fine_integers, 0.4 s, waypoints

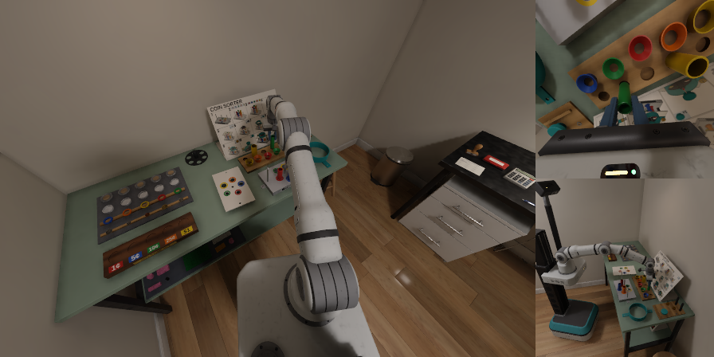R 831 -6 96, 11 0 -99, 1 100 0, 23. Base. Camera 0 139 748, 63 -9 -77, -14 -99 0
83123,-637,9556,161,30352,64,2346,0,0,0

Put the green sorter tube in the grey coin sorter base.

76658,-374,13498,-667,30336,108,1890,0,0,0
